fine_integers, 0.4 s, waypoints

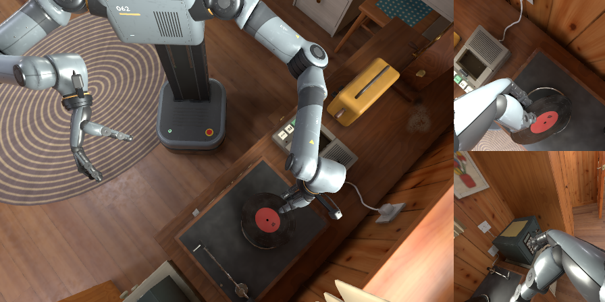R 551 -43 389, 42 74 -52, 82 -56 -13, 96, tips 17 -13 122, 29 106 124, 6 107 125, -18 107 121. L 643 410 195, 45 -65 -61, 35 -51 79, 0, tips 17 -39 123, 24 -53 125, 6 -53 123, -13 -51 121. Camera 718 240 1060, -27 -1 -96, -4 100 0
55134,-4327,38882,-21099,-10171,-10845,9600,1683,-1268,12194,2905,10594,12350,560,10698,12462,-1797,10677,12109,64348,40981,19466,21500,6712,3367,0,1693,-3903,12297,2404,-5330,12466,560,-5348,12312,-1292,-5091,12071

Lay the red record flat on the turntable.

55107,-4307,38892,-21098,-10171,-10849,9600,1682,-1267,12195,2905,10593,12350,560,10697,12462,-1797,10676,12109,62896,43102,14335,21494,6703,3402,0,1827,-5061,11877,2312,-4516,12155,560,-5267,12269,-1295,-4889,12017
